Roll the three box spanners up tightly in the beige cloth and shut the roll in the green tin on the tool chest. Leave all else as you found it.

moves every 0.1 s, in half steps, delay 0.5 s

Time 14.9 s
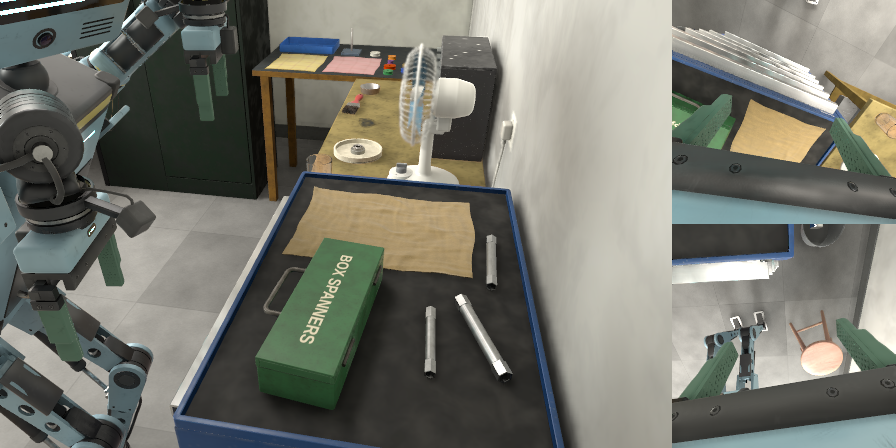C532 R432608359499600500499500400110e363563325 L449580457499600500501500600110e424548526

hold
R500492500 L498492501e512512498
R498476501499500498500e494474502 L496476500e528524494
R498460501e491452505 L497460499499500498500e531520486
R500450500e490440508 L497450499e523508481
R500452500e492442507 L498452501e508490482
R500458500e496446506 L500460500e497472491
R502474499e497450503 L504476499e493468498
R503496501501500502500e503470501 L506496500501500502500
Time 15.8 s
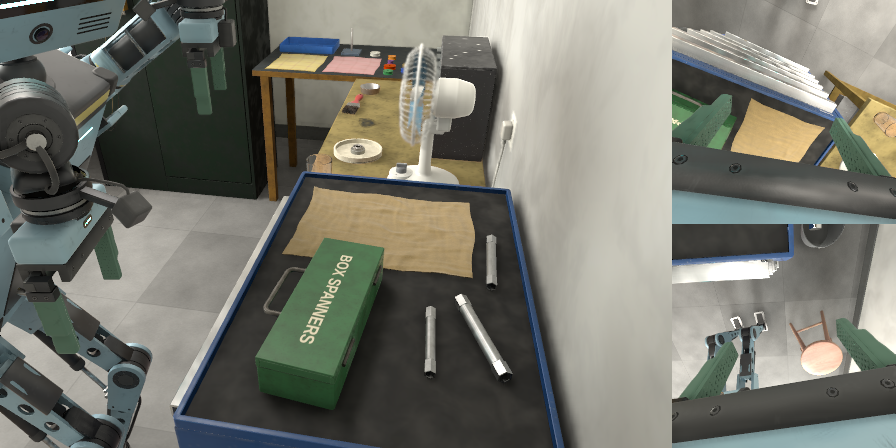C532 R432604359500600500499500400110e362560326 L448576457500600500501500600110e426550525

hold
L504508500
R499496498
hold
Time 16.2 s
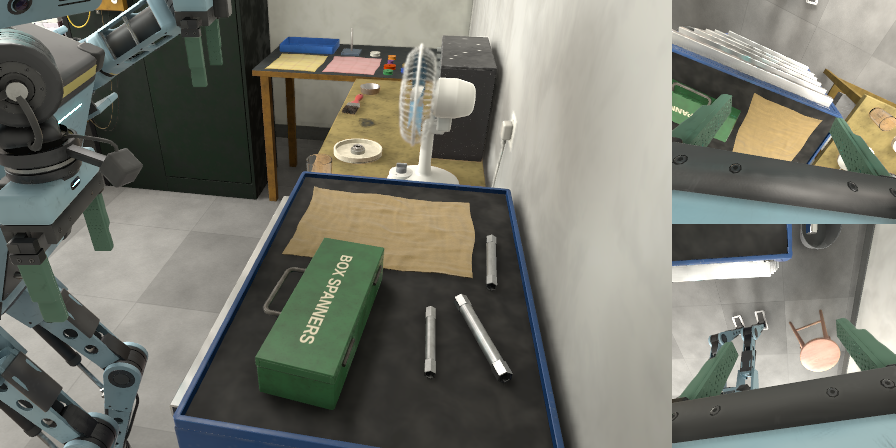C532 R431594358500600500499500400110e361548327 L448566457501600500501500600110e429548522

hold
L500498500 B506502497
B518504493
B531507488
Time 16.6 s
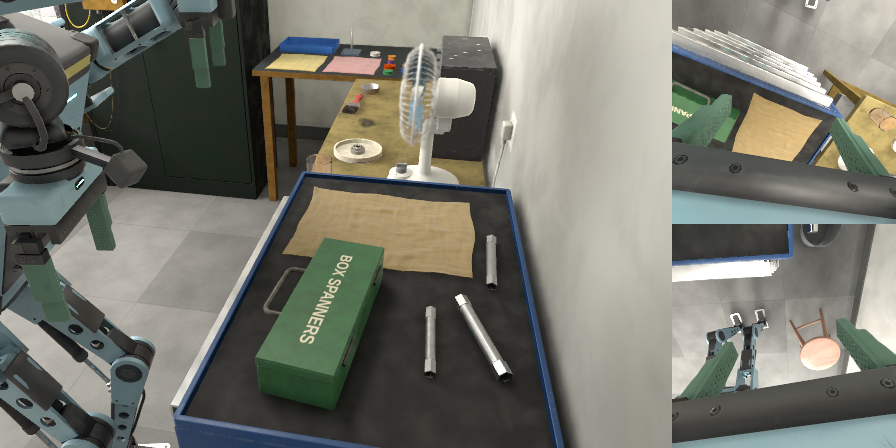C532 R432595359499600500499500400110e362544327 L449567457499600500501500600110e429546523

B542510484
B550512480
B557513478
B560514476
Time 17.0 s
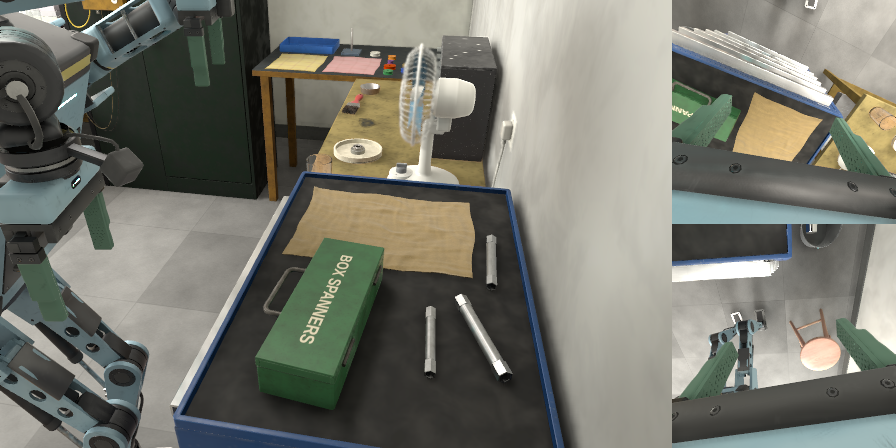C532 R432594358500600500499500400110e362544328 L450566456500600500502500600110e429546522

B561514476
B559514477
B555513478
B548511481
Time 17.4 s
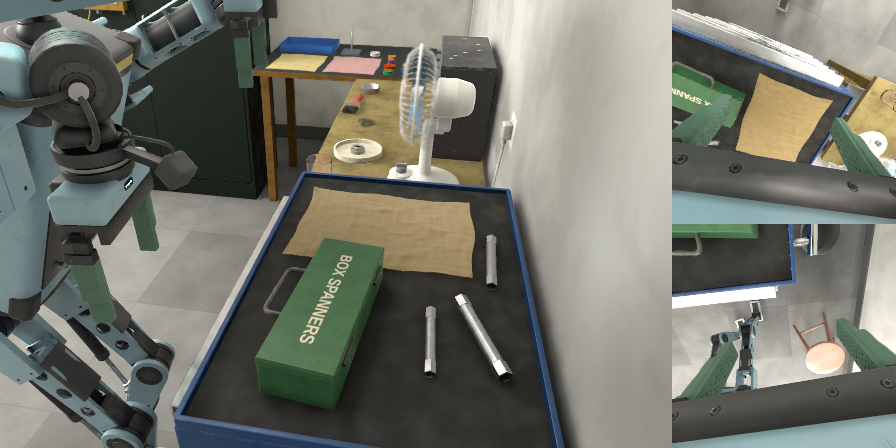C532 R446594358499600500493500400110e372544330 L469566455500600500507500600110e449546522

B538509485
B527507489
B515504494
hold
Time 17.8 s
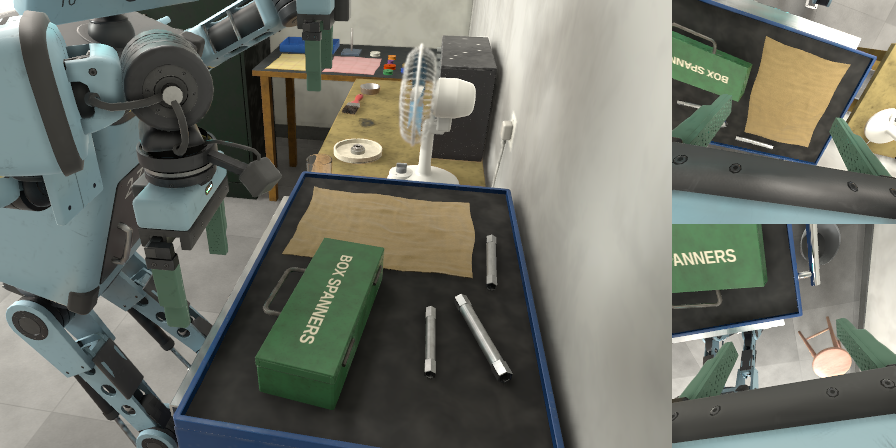C532 R466594356499600500486500401110e390544334 L496566451499600500514500599110e480546520

hold
hold
hold
hold
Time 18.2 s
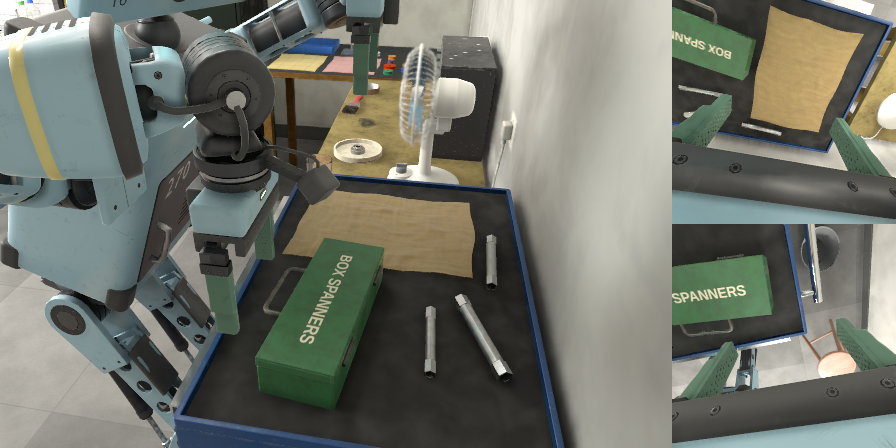C532 R477595354499600500482500402110e401544336 L511567448499600500518500598110e500546517

hold
hold
hold
hold
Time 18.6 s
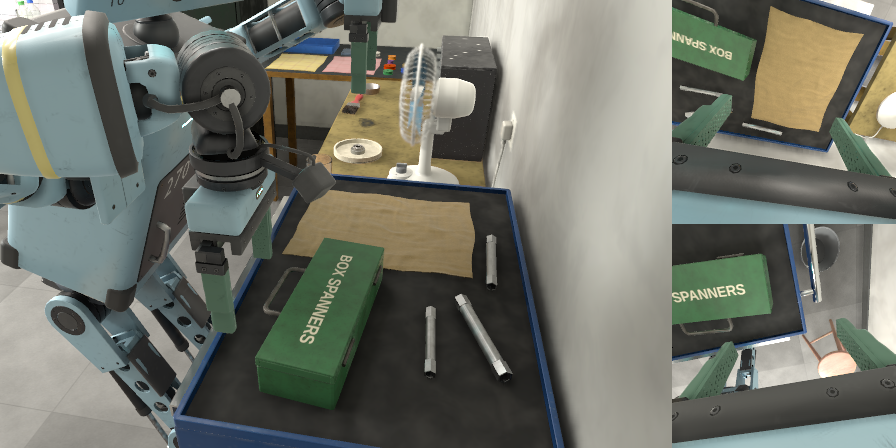C532 R476594354499600500482500402110e402544336 L510566448500600500518500598110e501546516

hold
R499498498501502497500
R498494494502502495500
R497492493502502495500
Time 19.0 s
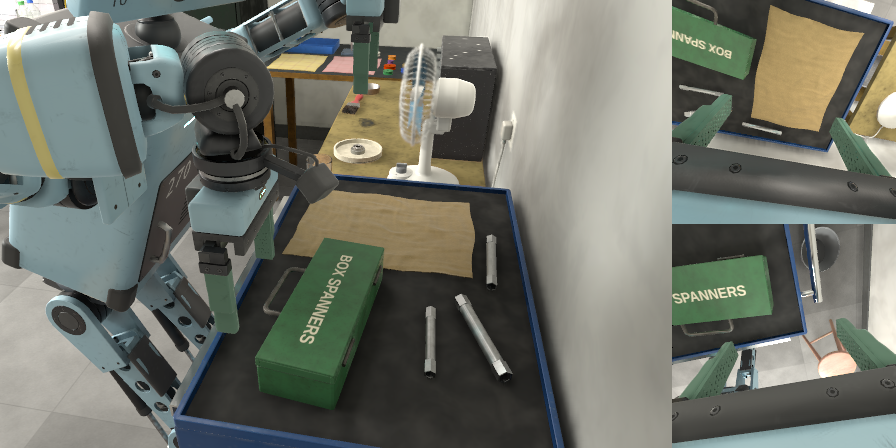C532 R476594354499600500482500402110e402544336 L510566448500600500518500598110e501546516

R497490493502504495500
R497488493504506492500
R497486491505506490500
R496484489506506487500
R496484489508506486500
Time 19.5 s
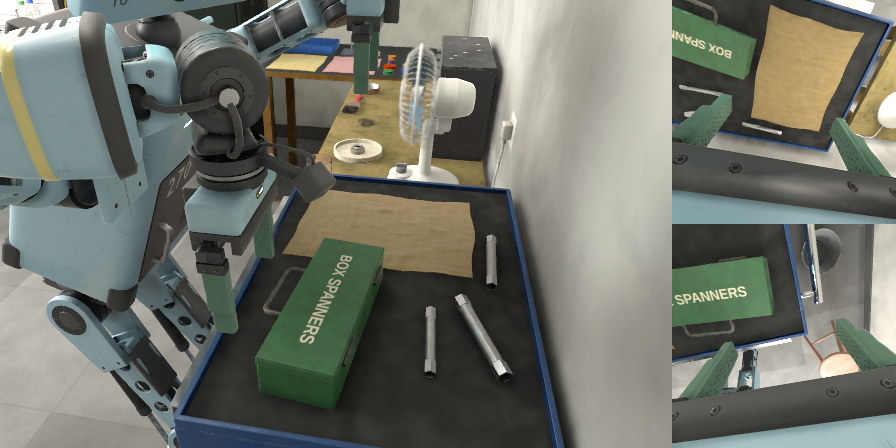C532 R476594354501600501481501402110e401545335 L510566448500600500518500598110e501546516

R496484489508506486500
R498482490508504486500
R501482491510504486500
R501480491511504483500
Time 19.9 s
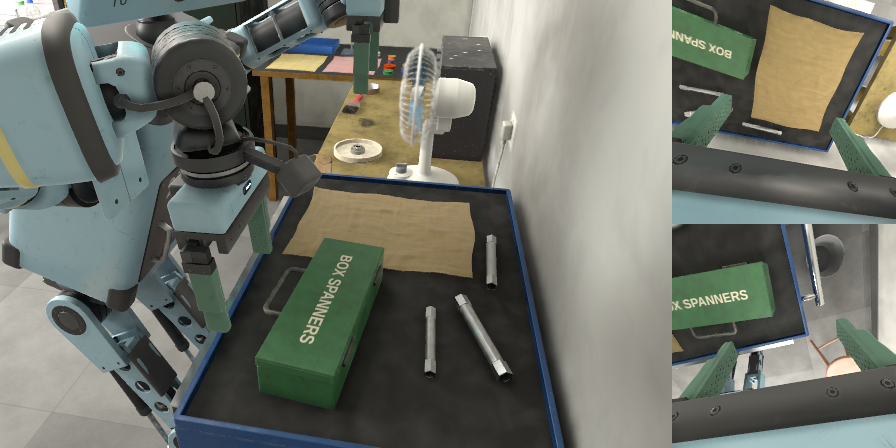C532 R476591352507600503478505403110e397549334 L510566448500600500518500598110e501546516

R502482493511504483500e493550488
R503484497511502483500e500548489
R506486500511498483500e507550489
R511490502511492485500e515554488
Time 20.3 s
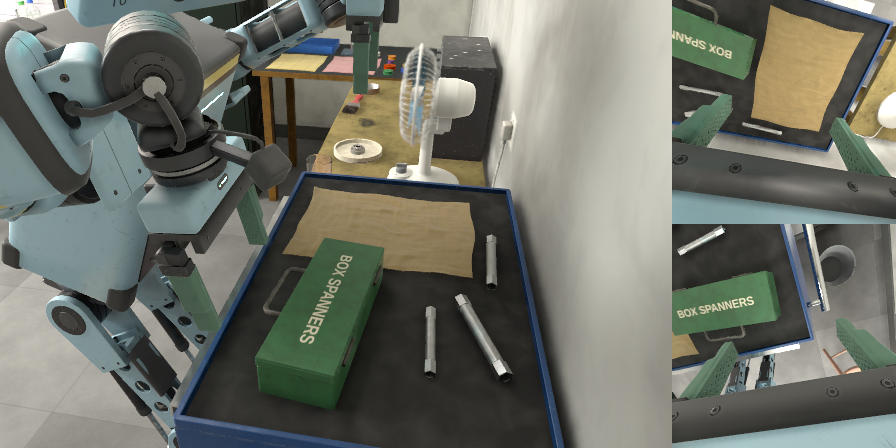C532 R475587350518598509475513404110e393558331 L510566448500600500518500598110e501546516

R515498505510488486500e523554487
R521504509508484488500e531550491
R527508515505476490500e541546491
R532518522503470490500e545542494
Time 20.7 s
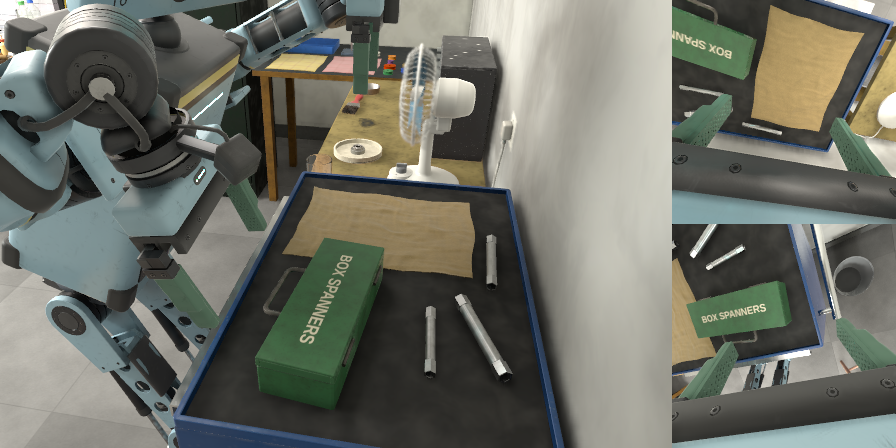C532 R475583348530594516474525407110e392569328 L510566448500600500518500598110e501546516

R536524529501464491500e548536497
R539526537497458493500e559530499
R541522542493454494500e560518501
R543524546492454495500e563512504
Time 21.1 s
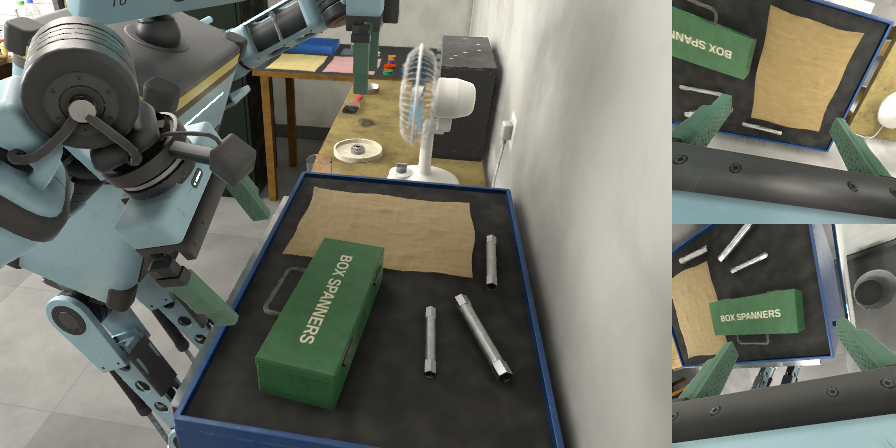C532 R479582350539588527486534407110e397580326 L510566448500600500518500598110e501546516

R542520550491452493500e562506507
R539518554489452493500e566498510
R537514554487454494500e564490512
R535510553485454493500e561484514
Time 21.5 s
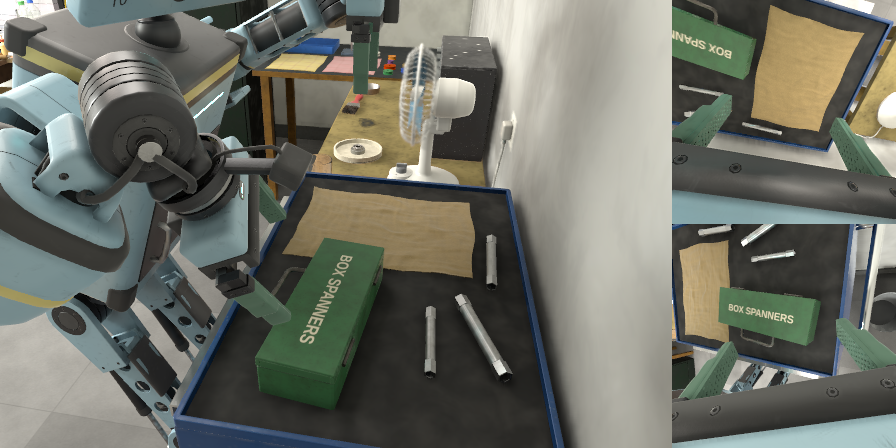C532 R486587356535586538513535407110e408588325 L510566448500600500518500598110e501546516

R530508553483454494500e559476516
R528506552481456494500e556472518
R526502546481458494500e552468519
R522502541479460495500e548466520
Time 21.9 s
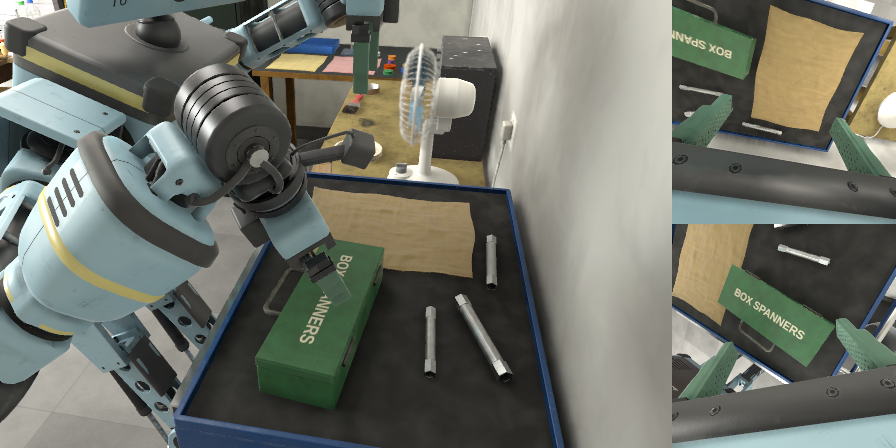C532 R495592367524587543548528416110e422589327 L510566448500600500518500598110e501546516

R518502538480462497500e542464521
R518500532480466497500e536456523
R515502524480470497500e529458521
R514500514480474499500e524464519
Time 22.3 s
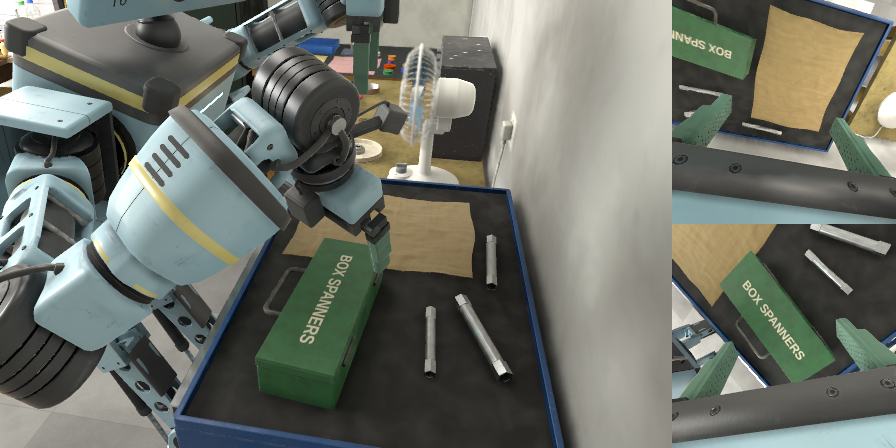C532 R502594378514591538575515436110e436585330 L510566448500600500518500598110e501546516

R513504506481478501500e522468518
R515500501482482503500e517466517
R513500495484486502500e514470516
R512502491485490501500e509476512
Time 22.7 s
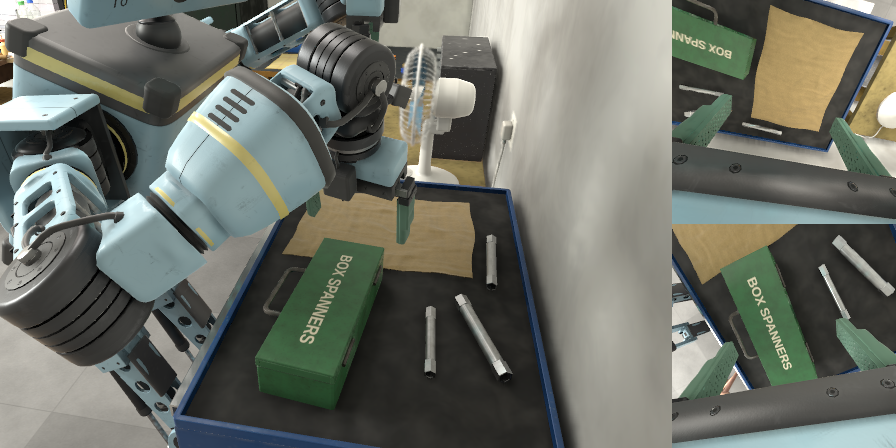C532 R507594387507596526591505459110e445576335 L510566448500600500518500598110e501546516

R511504489488492502500e508478510
R508502488490494502500e505484509
R507502491492496501500e507488506
R505500492493496503500e505490507
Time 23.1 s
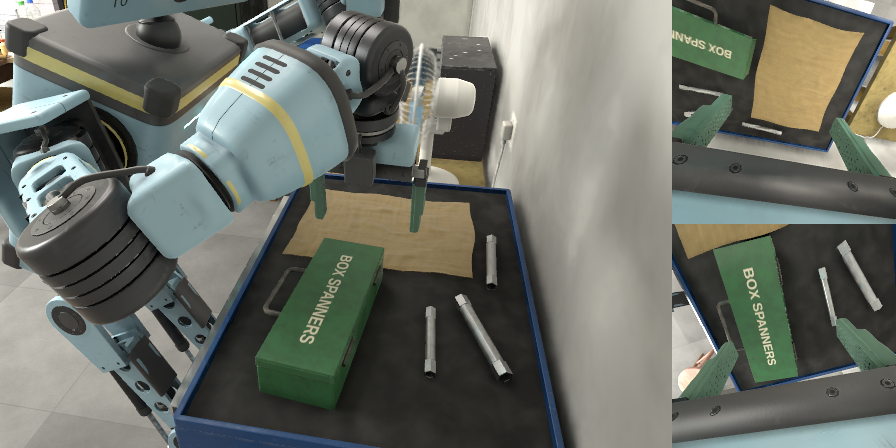C532 R510595389503599513597500475110e450568339 L510566448500600500518500598110e501546516

R504500494e504492505
R501502497498498501500e503496501
Re500498500
hold
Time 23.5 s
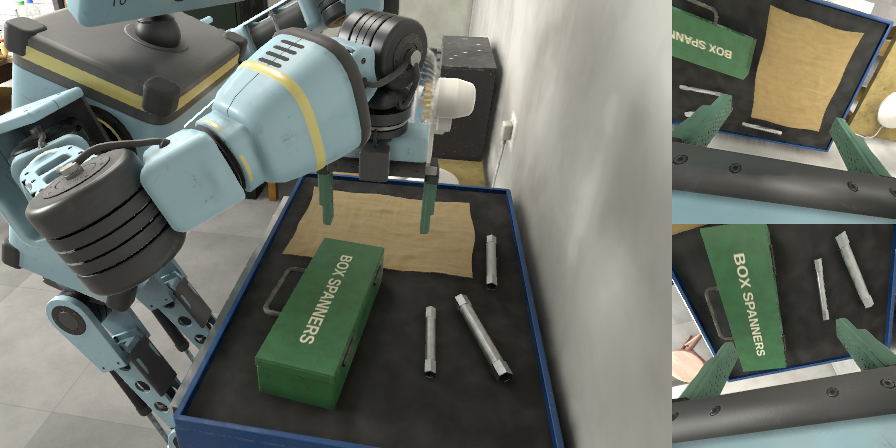C532 R512595386501600504598500482110e452564342 L510566448500600500518500598110e501546516

hold
R502502499500500500460 L502502499500502500460
R509512497500500500460 L510512498501510497460
R522526496500502500460 L524526495503520497460e498498501
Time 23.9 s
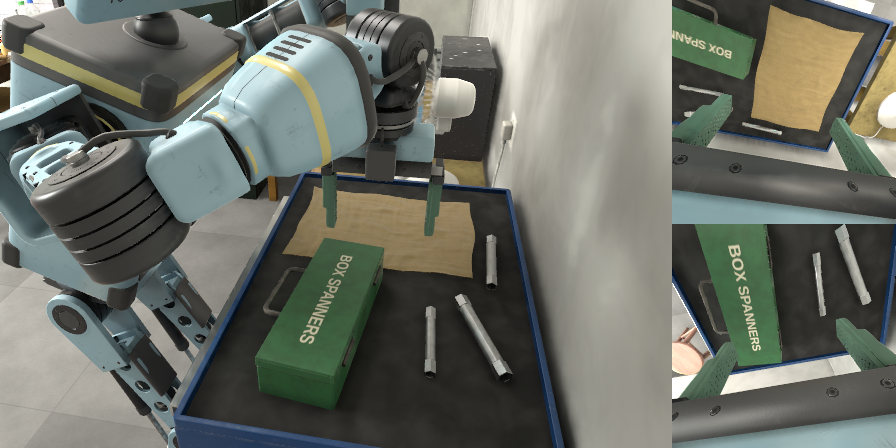C532 R513595385500600500599500484110e453562343 L510566448500600500518500598110e501546517

R542550493500502500460 L543546490504540494460e496492500
R558568489500500500471e526524514 L562564488505556492463e497496497
R563578487e530524517 L574574485507564489500e500502489
R563578487 L577580484508568488500e507520485
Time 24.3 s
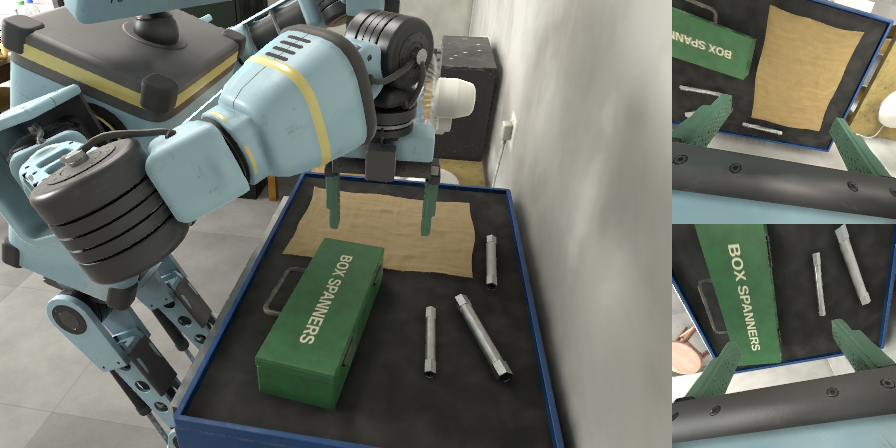C532 R513596385500600500599500484094e453562343 L511567448500600500520500598103e501546517

R552564489 L577582482508570488500e515538482
R534544494 L577582482508570488500e518548480
R516520498 L575580483508570488500e519550482
R504506500 L574582481507570489500
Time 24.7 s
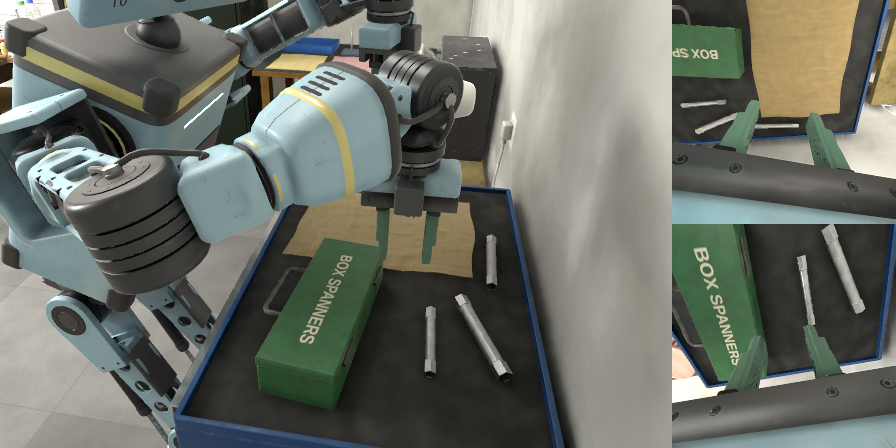C532 R523608383499600500599501484044e457566345 L521578446505600503550495586046e501546516

L576580480507570489500
L574580481508568488500
L566572482507562489500
L556562483505552490500
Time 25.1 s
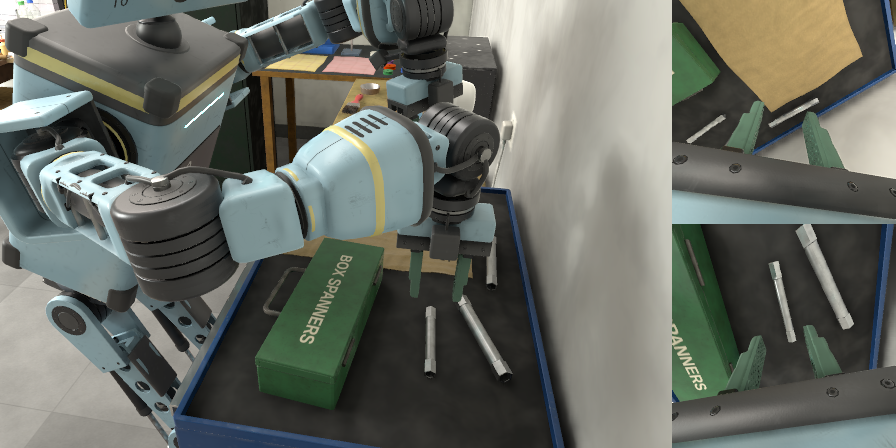C532 R532620381499600500599501484044e463572349 L538596442515599504586485549044e504553512

R500500500 L536540489504534492500
L519520493501518497500
L507506497
hold
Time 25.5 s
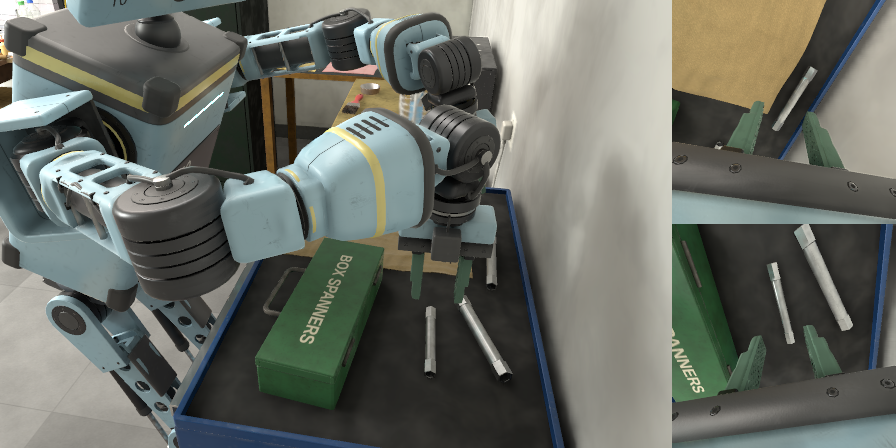C532 R533620381500600500599500484044e463572349 L555613438524597499597476499044e507565508

hold
R501514502500500500485 L504514494499500498488
R500534504 L510530486500500496500
R500560506 L515550477500500496500
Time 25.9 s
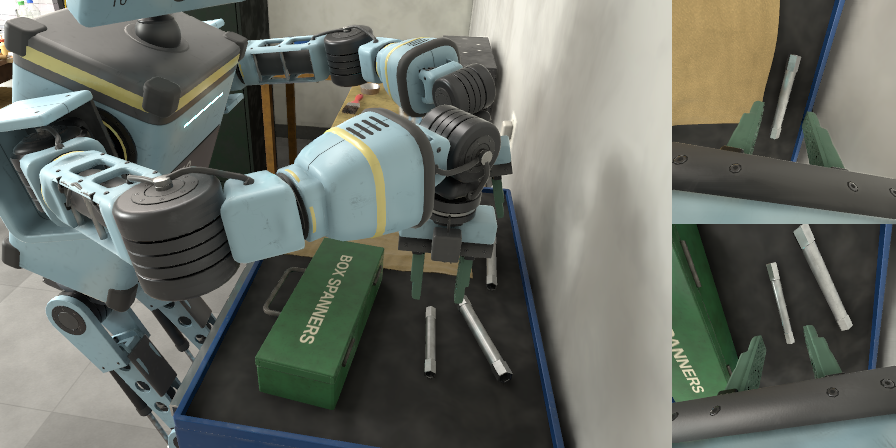C532 R533620381500600500599500484044e463572349 L562621436527596495594473477044e507571505

R503574507 L520560473500500494500
R503576507 L518564478
R502562506 L513552489
R499546503 L507540497
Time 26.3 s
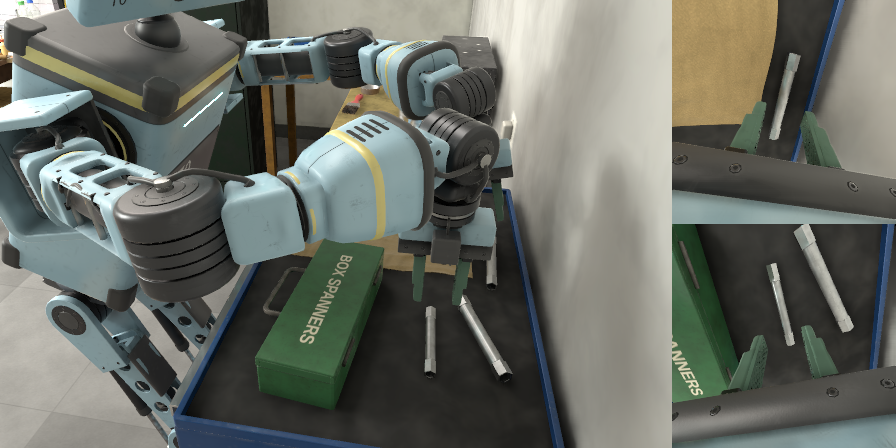C532 R533622382500600500599500484032e463572349 L562623435528596495593472477033e507572505

R498534501e500508500 L504530500
R500520500 L502518499
R502508499
hold
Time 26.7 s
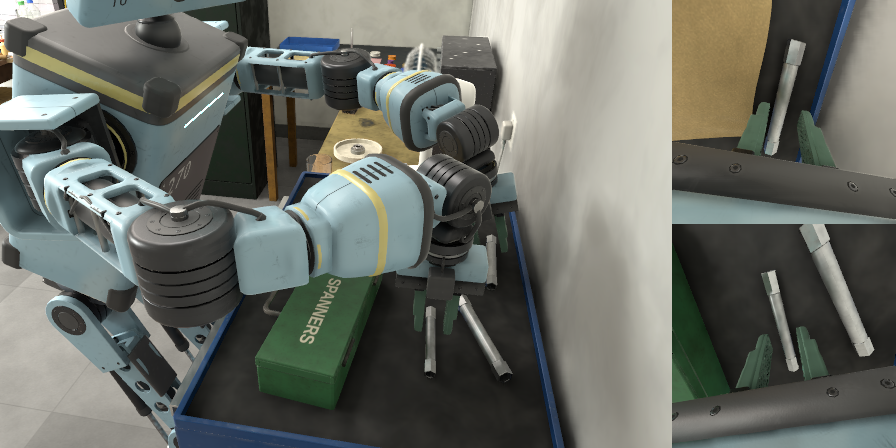C532 R533637383500600500599500484029e464579349 L566636431530595495592469478032e505580497

R504504499500500500471 L502514499500502500468
hold
L504512499
hold
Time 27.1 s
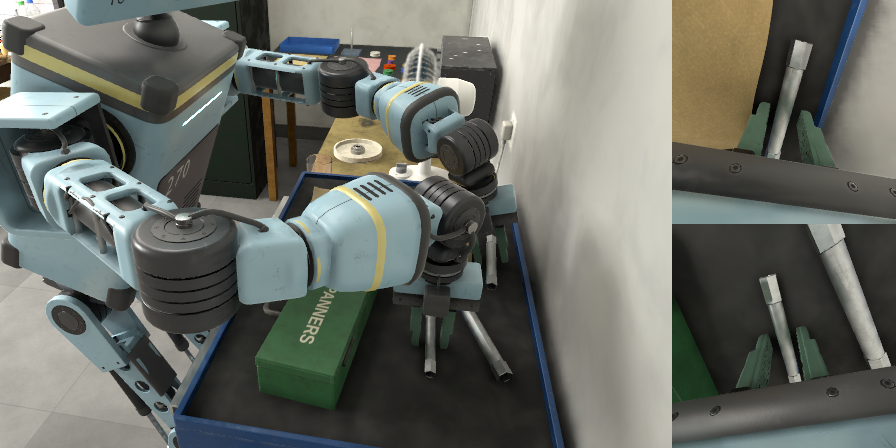C532 R533643384500600500599500484029e464582349 L567640431531595495592469478032e504584495

R501504497
hold
hold
R499488498 L502492499
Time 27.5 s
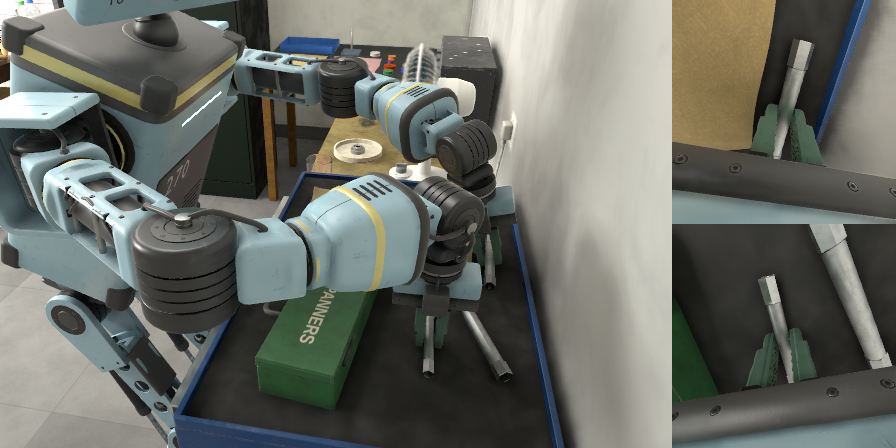C532 R532643384500600500599500484015e465582349 L566640431531595494592469477016e504584496

R499470498 L501476502
R502434499 L496450508
R499412503 L488440519e513456536
R500416513 L479458542500498500500e523458568
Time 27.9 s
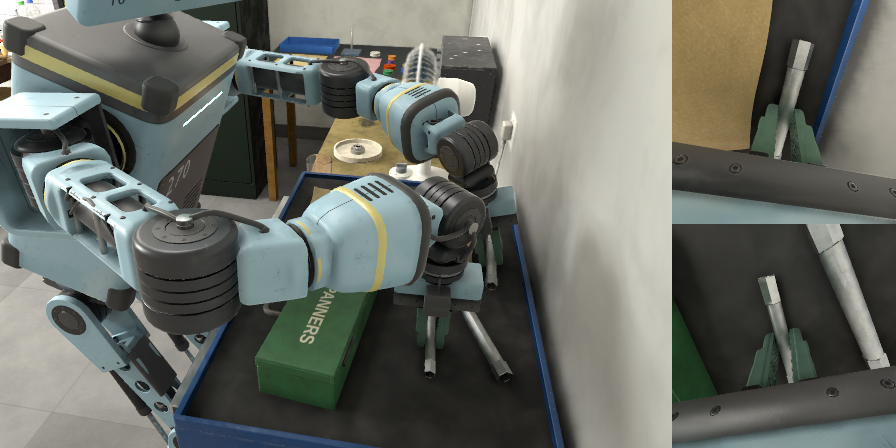C532 R533643384500600500599500484015e465582349 L567640431531595494592469477015e504584496

R504430522 L469482561
R510450545500502500500 L462494576
R517470575e535476542 L454494590
R521488597500502500500e544482556 L450496600
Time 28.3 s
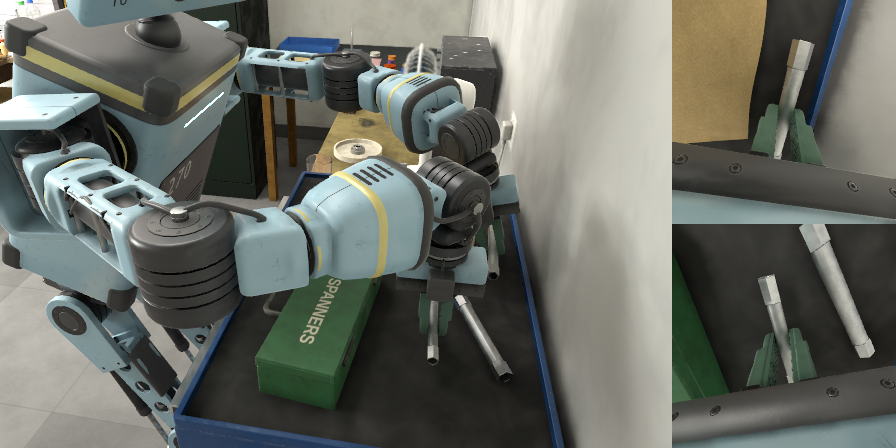C532 R533634383500600500599500484015e464579348 L566633432531595494592469477015e505581497

R525496606500504500500e548490565 L449494602
R525500608e548496572 L450496600501498502500
R525502606501502502500e546496579 L449496598
R525502606500502500500 L449496598501498502500
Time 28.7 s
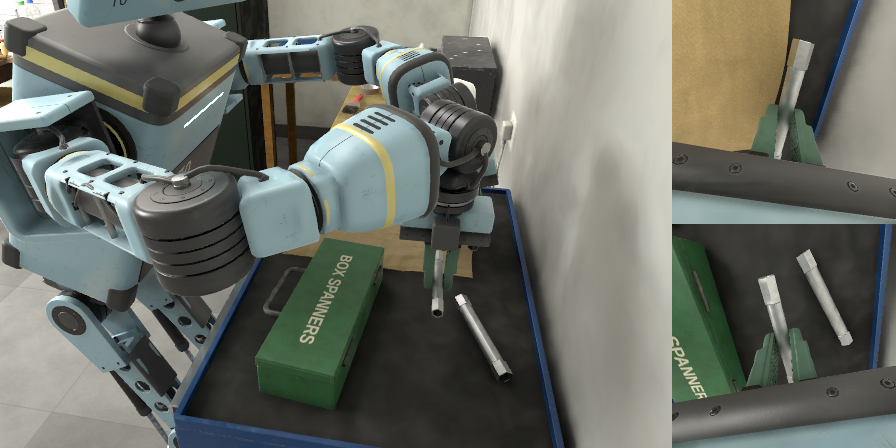C532 R535620390500600500599500483015e466573352 L559629445532595495592468477015e510574516

R525500606500504500500 L449496598e472492602
R525500608 L452496595e466492598
R525500608500502500500 L457496584
R523506596 L469496561
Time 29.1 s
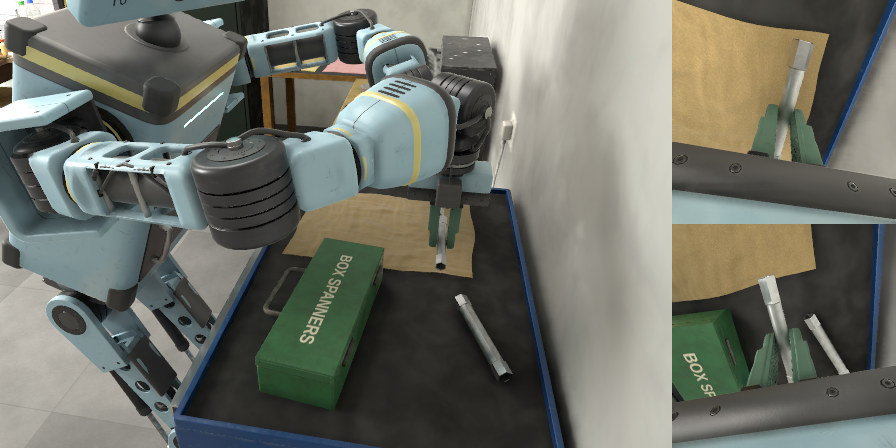C532 R540619414500600500598500481015e477570366 L548628467532595495592468478015e511570541

R519514578499502498500 L483498534
R513530553502502499500 L492498514
R507548525502502499500
R503546507e503518503 L500500500
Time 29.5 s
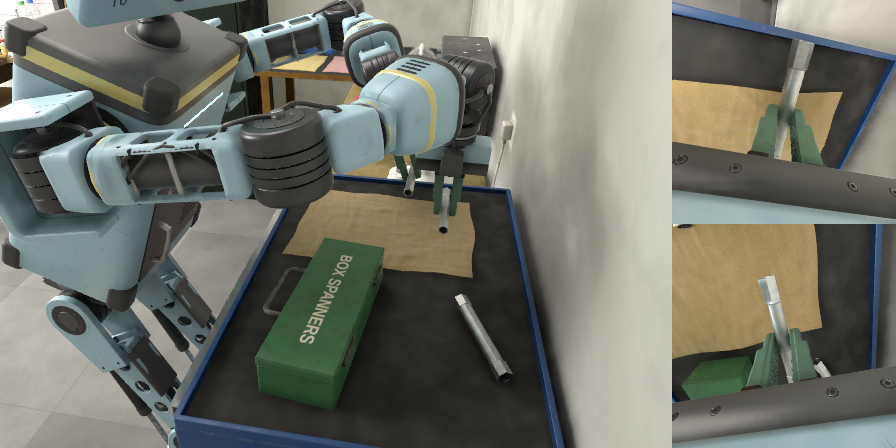C532 R545619437499600500598501479015e485570386 L537627488531595495592468479015e505569564

R500528500
R499512498
hold
hold
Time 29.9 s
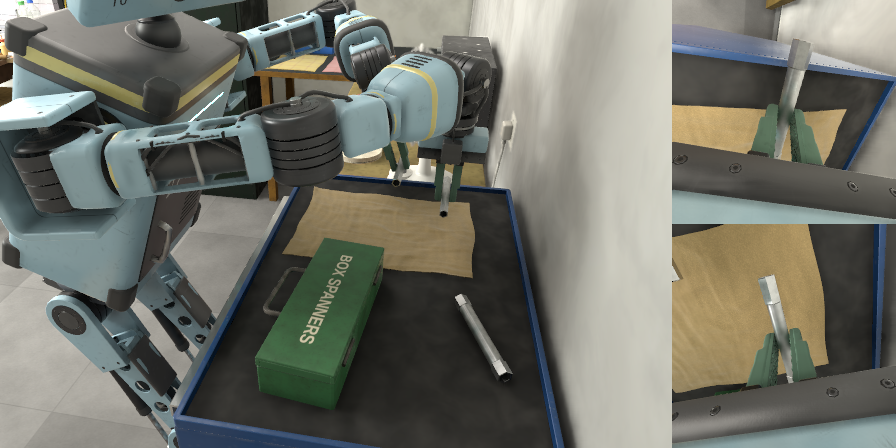C532 R549624453499600500597501477015e489573404 L533627495531595495593469479015e501569573

R500502500
R496514501
R491526503
R491534503
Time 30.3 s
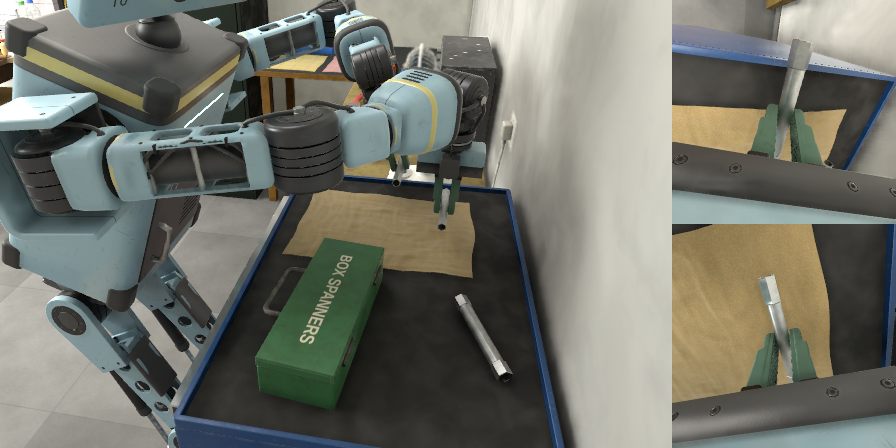C532 R549630453500600500597500477015e489576404 L533627495531595495593469479015e501569573

R491538503500498500500
R494538502
R500534500
R500526500
R500516500500500500510
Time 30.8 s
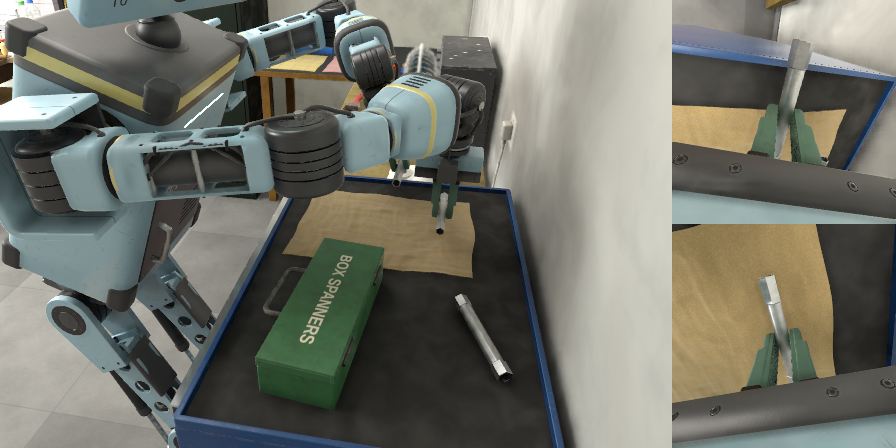C532 R548633453500600500597500477015e489577403 L533627495531595495593469479015e501569573

R500508500500500500507
hold
hold
hold
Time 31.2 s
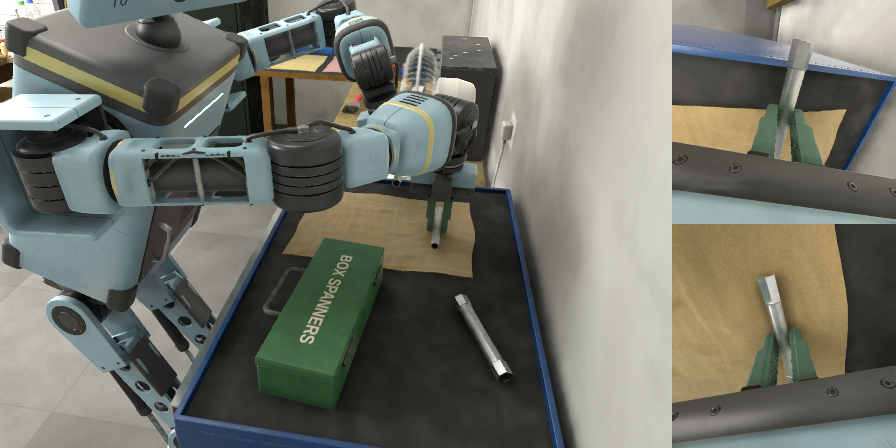C532 R547641454500600500598500478015e490582402 L533627495531595495593469479015e501569573

hold
R500486500
R499470498500500500522 L501500497
R500450489e497466491 L498498484
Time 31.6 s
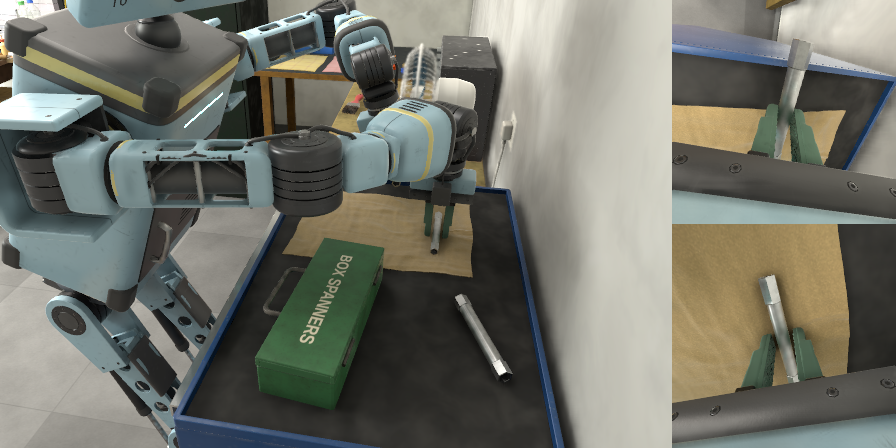C532 R547643454500600500598500478022e490583402 L533627495531595495593469479015e501569573

R500442477499496498500 L494498466
R502452448499492498500 L489498436
R502474420500488500500 L484500410498500501500e531490418
R505482400499486498500 L482500394e530484403
R507484393499484498500 L482498394
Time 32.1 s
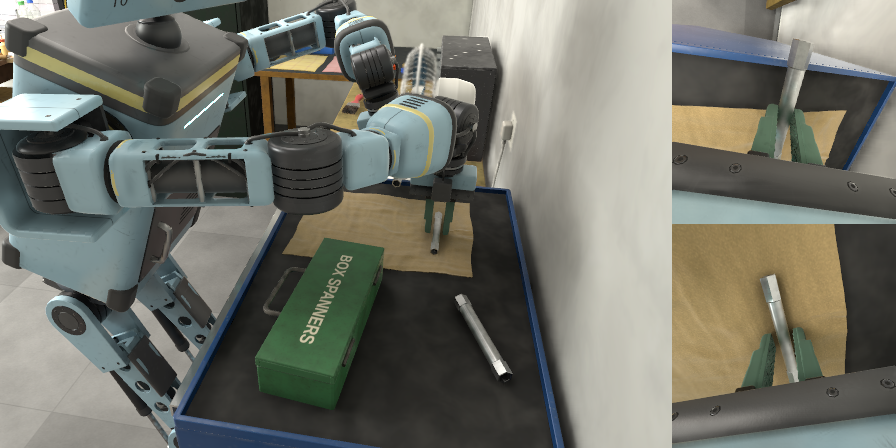C532 R547640454500600500598500478026e490581402 L534627495531595495593469479015e501569573

R506486391499482498500 L481498404
R506484391499482498500e472490431 L483498421
R504484392499484498500 L490498450
R505484393499484498500 L496498478
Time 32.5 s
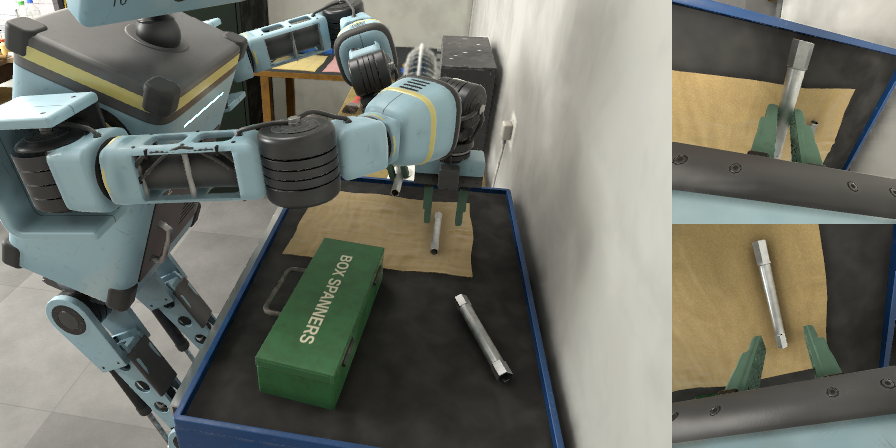C532 R547630443501600500599499483044e488576393 L531627482531595495593469479015e506568561

R507486393497484497500 L500500494
R506486391497484497500
R505486398499484498500e475492462
R504488409499486498500
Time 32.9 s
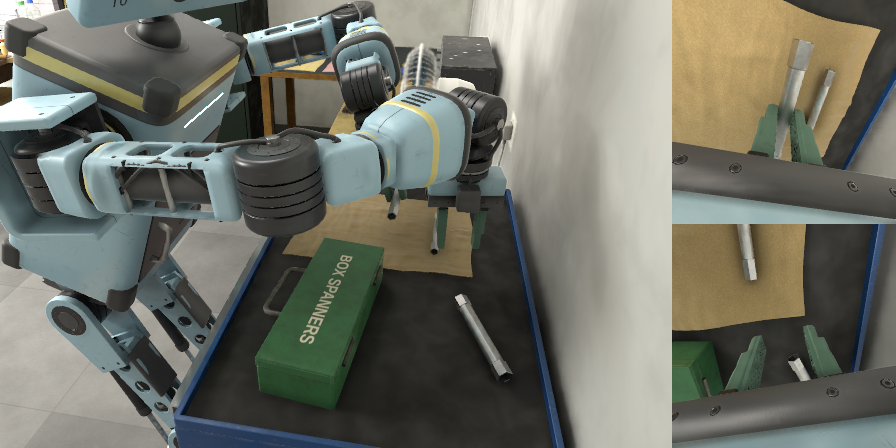C532 R549627419502600500600498496044e483574377 L528627461530595495593469479015e510567540

R505490438499490498500
R503498467
R501498487500498500500
hold
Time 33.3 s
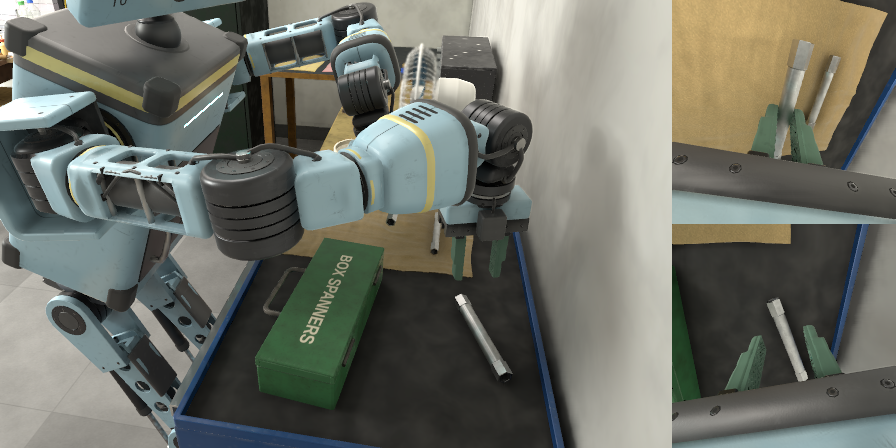C532 R550624395504600499600496509044e477574365 L527627458531595495593469479015e511567538

hold
hold
R500514506500500500491 L504514499
R500532513 L508528499
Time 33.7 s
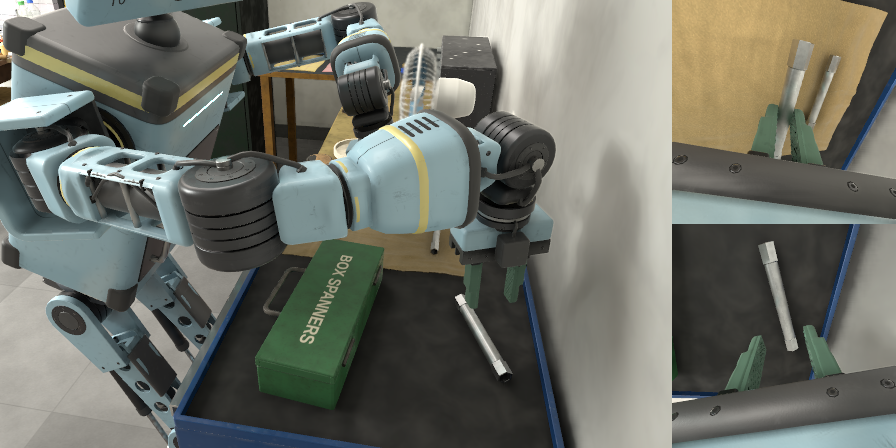C532 R551622381505600499599495516044e474573361 L527627458531595495593469479015e511567538

R503554518498500501500 L508538499501500502500
R502570523 L506538498
R501570519e505526502 L502538499
R501558508 L502534499
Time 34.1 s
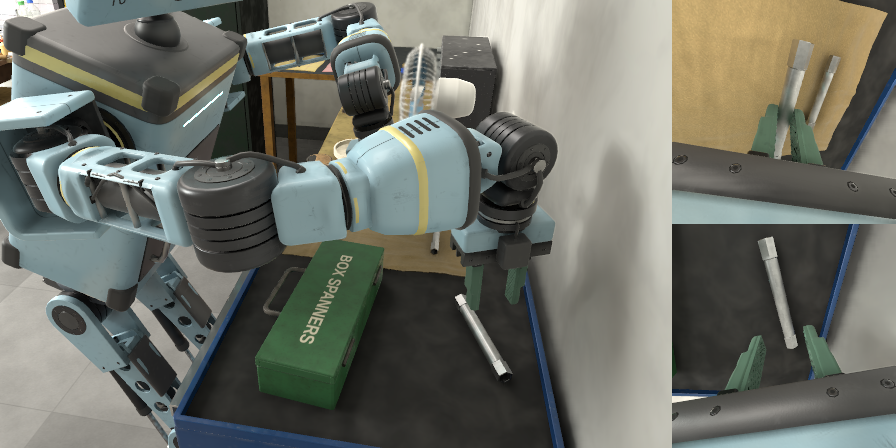C532 R551622380505600500598495517044e474573361 L527627458531595495593469479015e511567538

R501542504 L500524500
R501532502 L500516500
R500518500
R500508500
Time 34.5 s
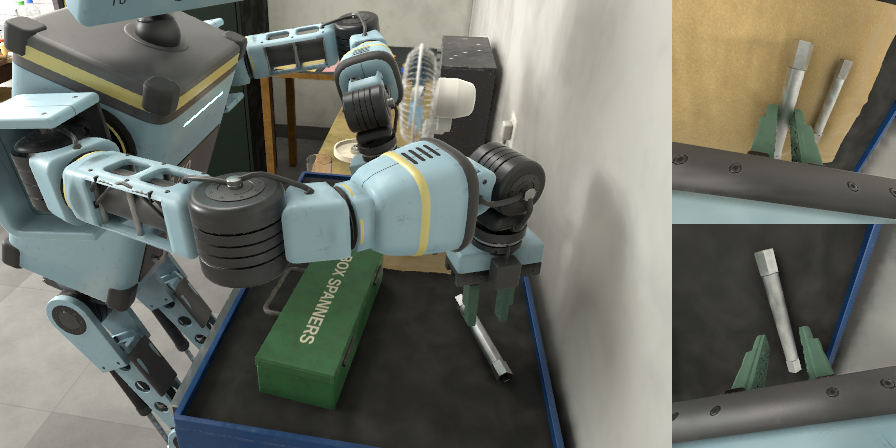C532 R551635384505600499598496517035e475578361 L529635458530595495593470479015e511571537

hold
hold
R500506500500500500465 L500502500500500500510
hold
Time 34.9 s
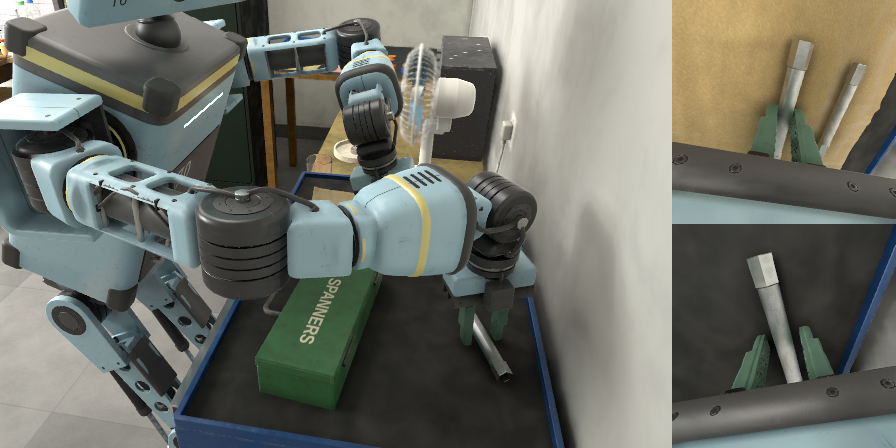C532 R551643385505600499598495517035e476583362 L529640458530595495593470479015e512574536

hold
R502506499
hold
hold
